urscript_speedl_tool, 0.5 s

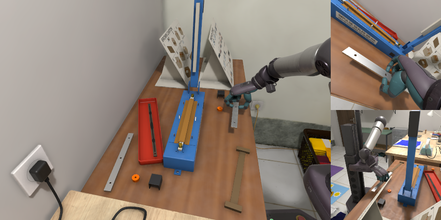R 286 551 749, -7 100 2, -96 -8 28, 10, tips 18 30 107, 19 63 108, 7 45 62, -10 43 56, -21 39 53. Base. Camera 596, -2 59 81, 100 4 0

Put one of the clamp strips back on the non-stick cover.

speedl(in_tool([0.141, 0.141, -0.069, 0.02, 0.02, -0.07]), a=5)
rq_move(255)
set_thumb([0.000, 0.000, 0.000])
set_index([0.000, 0.000, 0.000])
set_middle([0.000, 0.000, 0.000])
set_ring([0.000, 0.000, 0.000])
set_little([0.000, 0.000, 0.000])
set_base([0.000, 0.000, 0.000])
